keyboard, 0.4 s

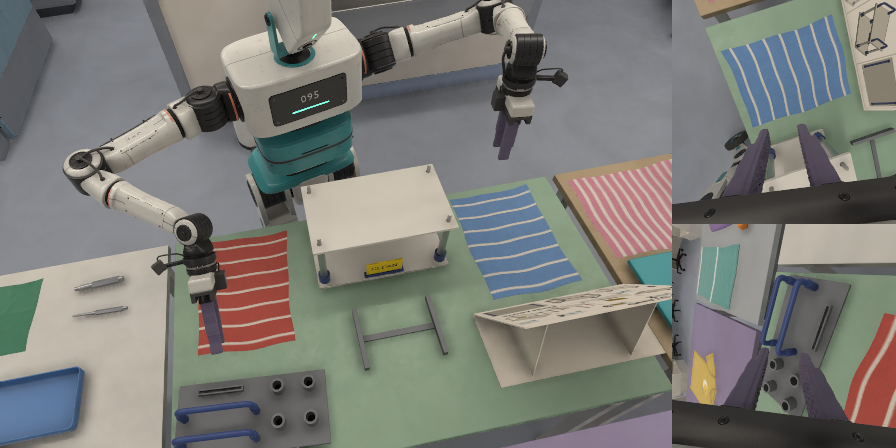R -312 962 375, 11 72 -69, -20 69 69, 42. L 364 834 810, 2 100 -10, 2 -10 -99, 38. Base. Camera 1142, -4 81 58, 100 5 0

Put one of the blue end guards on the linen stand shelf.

R> a17 f57 s61 e6 l3 L> d19 r2 w4 i1 q9 j1
